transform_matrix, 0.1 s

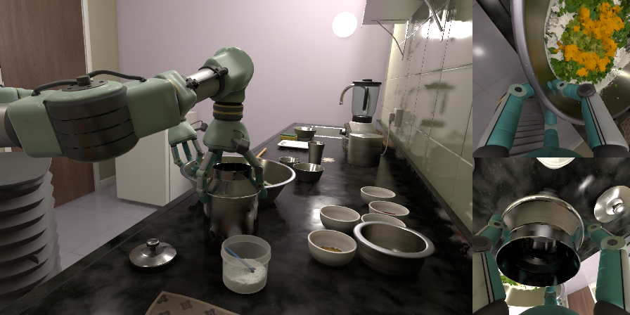R 580 -300 121, 0 6 -100, -82 57 3, 108, tips 0 -83 144, 48 28 148, -42 21 147. L 617 31 69, 26 -26 -93, 66 -66 36, 0, tips 0 9 145, 6 -4 142, -5 -4 142. Camera 329 -873 341, 42 87 -24, 90 -43 4
right matrix: -0.576 -0.818 0.001 0.580 -0.816 0.575 0.055 -0.300 -0.046 0.031 -0.998 0.121; gripper: 0.108; thumb: 0.000 -0.083 0.144; index: 0.048 0.028 0.148; middle: -0.042 0.021 0.147
left matrix: 0.705 0.661 0.255 0.617 0.709 -0.656 -0.259 0.031 -0.004 0.363 -0.932 0.069; gripper: 0.000; thumb: 0.000 0.009 0.145; index: 0.006 -0.004 0.142; middle: -0.005 -0.004 0.142

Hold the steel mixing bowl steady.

right matrix: -0.575 -0.818 0.003 0.580 -0.817 0.575 0.051 -0.300 -0.043 0.027 -0.999 0.122; gripper: 0.093; thumb: 0.001 -0.031 0.148; index: 0.024 -0.004 0.139; middle: -0.024 -0.006 0.138
left matrix: 0.707 0.665 0.241 0.616 0.707 -0.665 -0.242 0.031 0.000 0.341 -0.940 0.069; gripper: 0.027; thumb: 0.000 -0.026 0.116; index: -0.008 0.018 0.127; middle: 0.006 0.018 0.129
